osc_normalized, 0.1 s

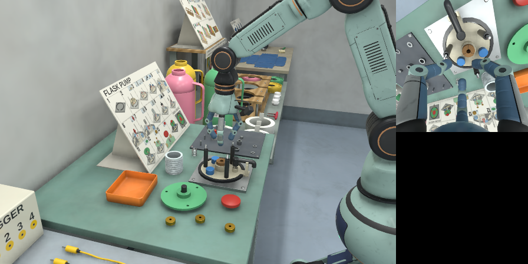R 420 -28 118, 1 -1 -100, 81 59 0, 43, tips 0 -30 147, 26 15 147, -26 15 147. Base. Camera 222 915 568, 26 -87 -41, -96 -29 1

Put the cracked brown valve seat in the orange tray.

[-0.014, 0.020, -0.081, 0.000, 0.000, 0.000, 0.39, 0.000, 0.000, 0.000, 0.000, 0.000, 0.000, 0.000, 0.000, 0.000, 0.000, 0.000, 0.000]
